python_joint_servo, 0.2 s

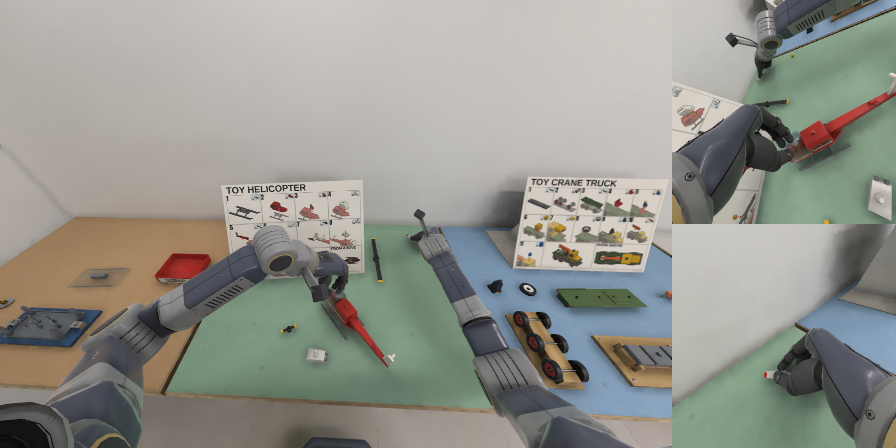R joints 23 44 -40 56 -5 -44 96, 746 -265 21, 60 34 -72, 52 -86 3, 0, tips 16 38 124, 16 54 125, 7 44 68, -10 41 60, -22 40 54. L joints 37 59 -75 108 57 -75 10, 449 28 102, 0 0 -100, -63 78 0, 6, tips 15 -36 124, 24 -57 126, 6 -58 125, -10 -40 66, -21 -39 60. Torso joints 530. Base. Camera 118 4 601, 77 4 -64, 5 -100 0
right.servo_j([0.405, 0.776, -0.696, 0.980, -0.084, -0.768, 1.670])
right.gripper.move(0.000)
right.move_thumb(0.016, 0.038, 0.124)
right.move_index(0.016, 0.054, 0.125)
right.move_middle(0.007, 0.044, 0.068)
right.move_ring(-0.010, 0.041, 0.060)
right.move_little(-0.022, 0.040, 0.054)
left.servo_j([0.639, 1.031, -1.310, 1.880, 0.987, -1.309, 0.179])
left.gripper.move(0.006)
left.move_thumb(0.015, -0.036, 0.124)
left.move_index(0.024, -0.057, 0.126)
left.move_middle(0.006, -0.058, 0.125)
left.move_ring(-0.010, -0.040, 0.066)
left.move_little(-0.021, -0.039, 0.060)
torso.move(0.530)
base.move(0.000, 0.000, 0.000)

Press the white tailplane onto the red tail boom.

right.servo_j([0.402, 0.777, -0.697, 0.970, -0.086, -0.765, 1.673])
right.move_thumb(0.015, 0.041, 0.123)
right.move_index(0.017, 0.052, 0.124)
right.move_middle(0.006, 0.043, 0.067)
right.move_little(-0.022, 0.041, 0.053)
left.servo_j([0.637, 1.032, -1.309, 1.879, 0.988, -1.309, 0.179])
left.gripper.move(0.007)
left.move_thumb(0.015, -0.036, 0.125)
left.move_index(0.024, -0.058, 0.126)
left.move_little(-0.021, -0.039, 0.059)
